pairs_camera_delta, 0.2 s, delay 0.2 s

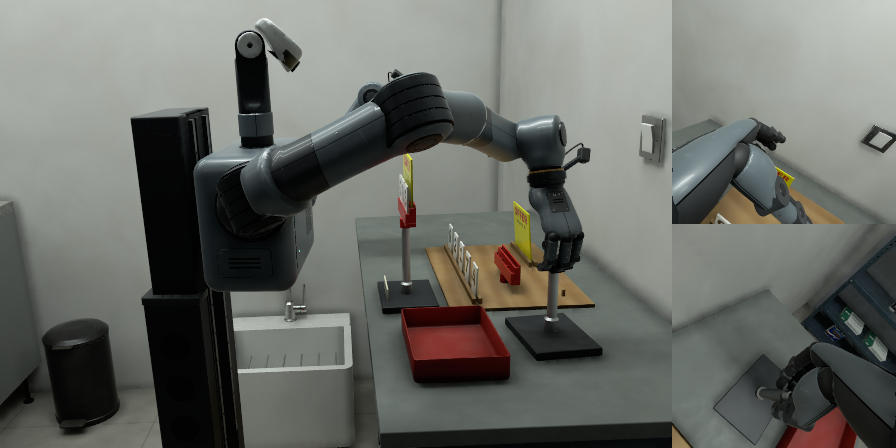R 393 64 1145, -2 80 60, 19 59 -79, 15, tips 16 30 123, 25 64 124, 6 60 123, -14 58 121. L 285 -219 1540, 55 67 -49, -78 19 -60, 96, tips 17 13 122, 29 -106 124, 6 -107 125, -18 -107 121. Base. Camera 1384, -5 -97 -26

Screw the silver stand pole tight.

R: position x=+3 y=-1 z=-2 rotation rx=-2.1 ry=-43.2 rz=-11.2 grip=+3 thumb thumb_x=+1 thumb_y=-1 thumb_z=-1 index index_x=+0 index_y=+0 index_z=+0 middle middle_x=+0 middle_y=+2 middle_z=+0 ring ring_x=+0 ring_y=+3 ring_z=+0 | L: position x=+0 y=+0 z=-1 | base forward=+0 left=+0 turn_left=+0.0
